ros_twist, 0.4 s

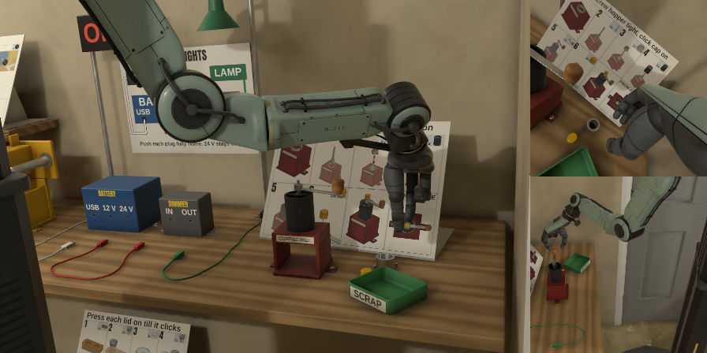R 582 -260 121, -1 4 -100, 96 29 0, 40, tips 19 26 148, 30 86 150, 8 85 150, -13 48 80. Camera -367 -731 494, 74 63 -25, 63 -77 -8

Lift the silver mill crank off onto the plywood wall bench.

twist: {linear: {x: -0.053, y: 0.134, z: 0.175}, angular: {x: 0.11, y: 0.04, z: -0.01}}
gripper: {position: 0.040}
thumb: {thumb_x: 0.000, thumb_y: 0.000, thumb_z: 0.000}
index: {index_x: 0.000, index_y: 0.000, index_z: 0.000}
middle: {middle_x: 0.000, middle_y: 0.000, middle_z: 0.000}
ring: {ring_x: 0.000, ring_y: 0.000, ring_z: 0.000}
